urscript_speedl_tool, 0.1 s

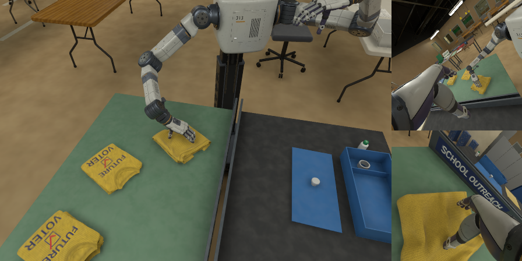R -76 932 869, 2 100 0, 100 -2 -5, 96, tips 15 -12 123, 21 104 125, 4 106 125, -13 106 121, -28 103 103. L 415 404 941, -39 92 -4, 92 39 9, 96, tips 15 12 123, 21 -104 125, 4 -107 126, -12 -107 122, -28 -105 102. Camera 1769, 0 71 70, 100 0 0

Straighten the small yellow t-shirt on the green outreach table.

speedl(in_tool([0.005, 0.000, 0.049, 0.00, 0.00, 0.00]), a=5) # right
rq_move(0) # right
set_thumb([0.000, 0.000, 0.000]) # right
set_index([0.000, 0.000, 0.000]) # right
set_middle([0.000, 0.000, 0.000]) # right
set_ring([0.000, 0.000, 0.000]) # right
set_little([0.000, 0.000, 0.000]) # right
speedl(in_tool([0.000, 0.000, 0.000, 0.00, 0.00, 0.00]), a=5) # left
rq_move(0) # left
set_thumb([0.000, 0.000, 0.000]) # left
set_index([0.000, 0.000, 0.000]) # left
set_middle([0.000, 0.000, 0.000]) # left
set_ring([0.000, 0.000, 0.000]) # left
set_little([0.000, 0.000, 0.000]) # left
